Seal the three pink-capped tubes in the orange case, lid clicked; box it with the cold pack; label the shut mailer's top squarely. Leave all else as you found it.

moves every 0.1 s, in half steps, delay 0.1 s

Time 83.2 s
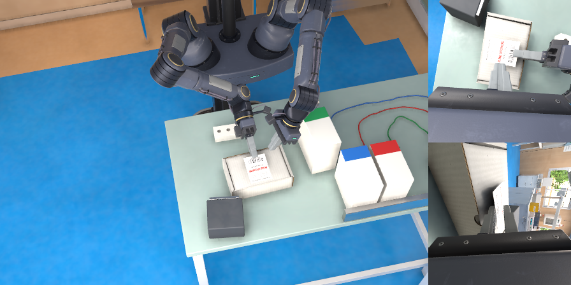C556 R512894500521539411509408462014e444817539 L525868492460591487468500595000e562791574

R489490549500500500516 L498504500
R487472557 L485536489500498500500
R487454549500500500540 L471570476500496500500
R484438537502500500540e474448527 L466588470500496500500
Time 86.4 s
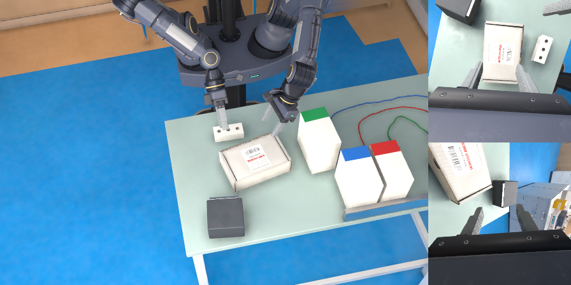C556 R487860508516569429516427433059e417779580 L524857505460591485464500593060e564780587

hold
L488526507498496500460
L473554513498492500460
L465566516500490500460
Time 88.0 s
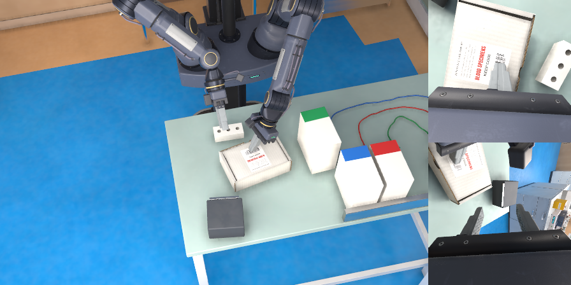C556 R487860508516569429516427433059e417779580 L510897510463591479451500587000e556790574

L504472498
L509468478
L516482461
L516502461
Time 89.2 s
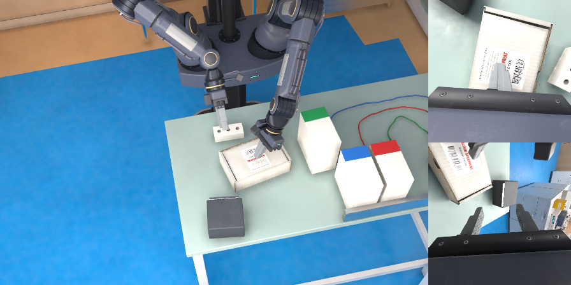C556 R487860508516569429516427433059e417779580 L514893499463591479451500587000e557793572

L512514473
L505524488
L502522498
L500492502
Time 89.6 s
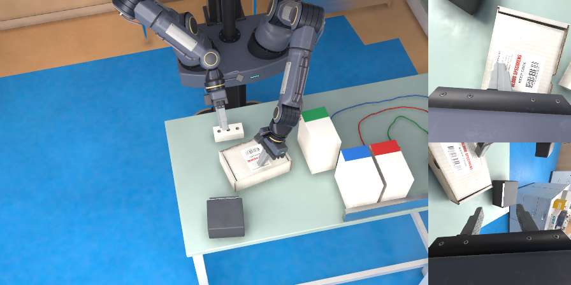C556 R487860508516569429516427433059e417779580 L516897494463591479451500587000e557797568

L502460504500500500540
L504434506500500500540e509470525
L509426513500500500540
L517422521500500500540
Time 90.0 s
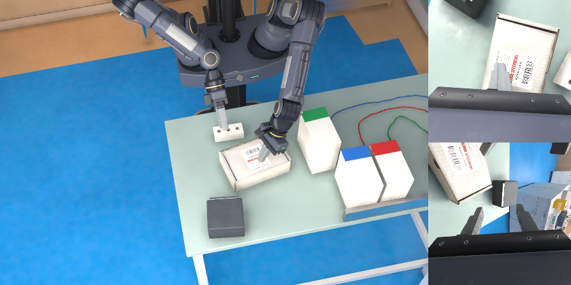C556 R487860508516569429516427433059e417779580 L517887495463591479451500587000e558794570

L522418529500500500540
L526412531500500500540
L526412533500500500534
L526412533
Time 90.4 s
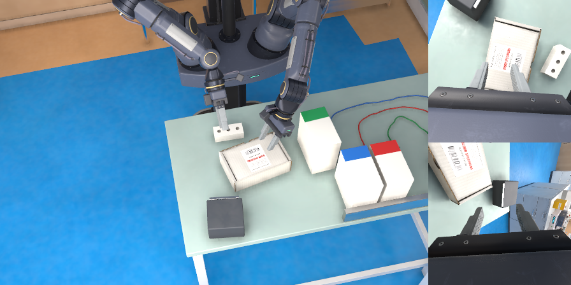C556 R487860508516569429516427433059e417779580 L521870500463591479451500587048e561785580

L524418531
L517448521
hold
hold
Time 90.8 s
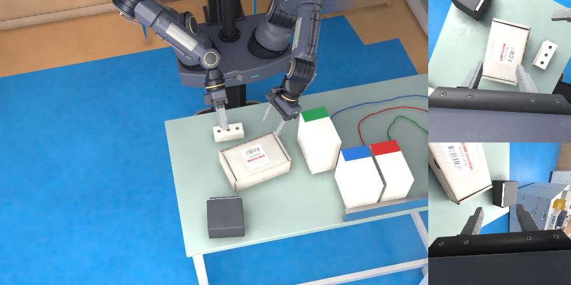C556 R487860508516569429516427433059e417779580 L525857505463590479451500587060e564778590

L500500502
hold
hold
hold
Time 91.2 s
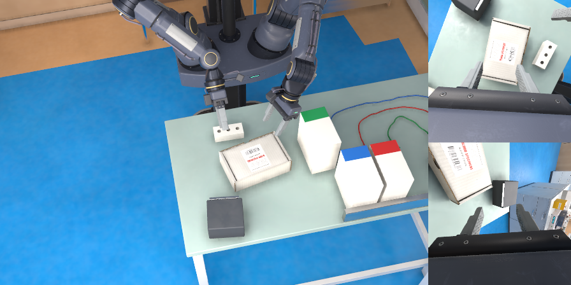C556 R487860508516569429516427433059e417779580 L526857505463591479451500587060e564778590

hold
hold
hold
hold
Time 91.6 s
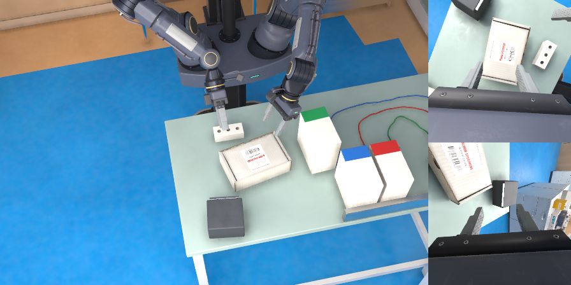C556 R487860508516569429516427433059e417779580 L525857505463591479451500587060e564778590

hold
hold
hold
hold
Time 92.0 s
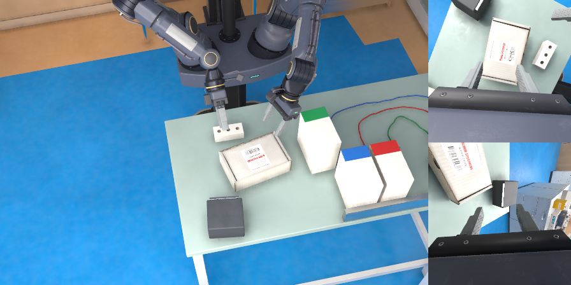C556 R487860508516569429516427433059e417779580 L525857505463591479451500587060e564778590

done
